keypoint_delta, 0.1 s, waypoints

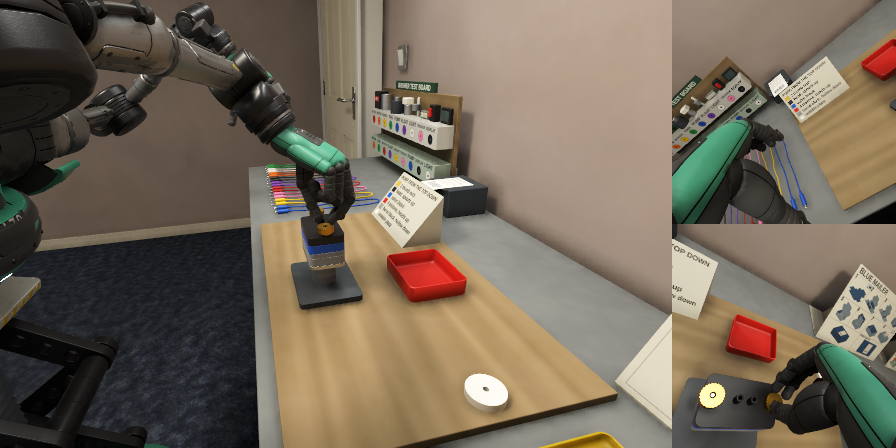R -23 204 532, 1 100 1, 99 -1 -15, 7, tips 15 35 125, 24 58 126, 6 58 125, -10 40 66, -21 39 60. L -171 98 845, 0 100 0, -98 0 -22, 96, tips 15 12 123, 21 -106 124, 4 -106 125, -12 -107 122, -28 -104 102. Camera 1165, -1 39 92, 100 3 0

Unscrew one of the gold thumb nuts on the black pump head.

R500503500505499516495499479t500500500i500500500m500501500r500500500l500500500 L500500500500500500500499500
